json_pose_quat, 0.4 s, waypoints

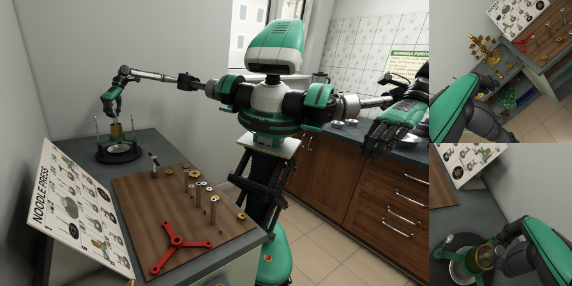R 426 -643 226, 0 0 -100, 98 18 0, 14, tips 15 33 124, 24 61 125, 6 62 126, -10 42 56, -22 42 51. L 322 411 322, 1 0 -100, -87 50 -1, 96, tips 15 12 123, 21 -106 124, 4 -106 125, -13 -107 122, -28 -104 102. Base. Camera 1003 339 539, -77 -51 -39, -57 82 5
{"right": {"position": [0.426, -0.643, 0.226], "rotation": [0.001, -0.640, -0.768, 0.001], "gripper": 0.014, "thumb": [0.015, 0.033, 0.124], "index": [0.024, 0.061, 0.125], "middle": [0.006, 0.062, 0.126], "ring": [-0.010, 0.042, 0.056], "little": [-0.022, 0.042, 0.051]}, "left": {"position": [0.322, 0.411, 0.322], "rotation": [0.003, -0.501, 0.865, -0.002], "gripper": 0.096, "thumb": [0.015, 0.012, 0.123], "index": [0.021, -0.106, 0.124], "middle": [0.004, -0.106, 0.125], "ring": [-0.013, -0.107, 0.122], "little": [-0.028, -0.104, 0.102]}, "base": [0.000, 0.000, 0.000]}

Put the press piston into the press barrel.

{"right": {"position": [0.426, -0.643, 0.194], "rotation": [-0.002, -0.640, -0.769, 0.000], "gripper": 0.000, "thumb": [0.016, 0.035, 0.124], "index": [0.024, 0.060, 0.125], "middle": [0.006, 0.061, 0.125], "ring": [-0.011, 0.042, 0.056]}, "left": {"position": [0.323, 0.412, 0.322], "rotation": [0.003, -0.504, 0.864, -0.004]}}
